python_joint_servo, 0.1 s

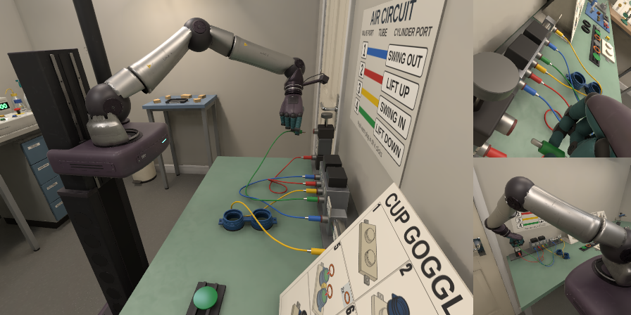R joints -49 62 -31 56 -5 85 122, 587 237 138, 3 -1 -100, -4 -100 0, 1, tips 18 33 107, 19 54 108, 7 45 63, -10 43 56, -22 42 51. Torso joints 757. Base. Camera 585 -603 454, -23 87 -43, 97 22 -7
arm.servo_j([-0.852, 1.086, -0.548, 0.980, -0.085, 1.476, 2.138])
arm.gripper.move(0.001)
arm.move_thumb(0.018, 0.033, 0.107)
arm.move_index(0.019, 0.054, 0.108)
arm.move_middle(0.007, 0.045, 0.063)
arm.move_ring(-0.010, 0.043, 0.056)
arm.move_little(-0.022, 0.042, 0.051)
torso.move(0.757)
base.move(0.000, 0.000, 0.000)

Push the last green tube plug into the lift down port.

arm.servo_j([-0.841, 1.091, -0.547, 0.965, -0.091, 1.458, 2.120])
arm.gripper.move(0.000)
arm.move_thumb(0.019, 0.045, 0.100)
arm.move_index(0.023, 0.038, 0.097)
arm.move_middle(0.007, 0.044, 0.063)
arm.move_ring(-0.010, 0.042, 0.056)
arm.move_little(-0.021, 0.041, 0.051)
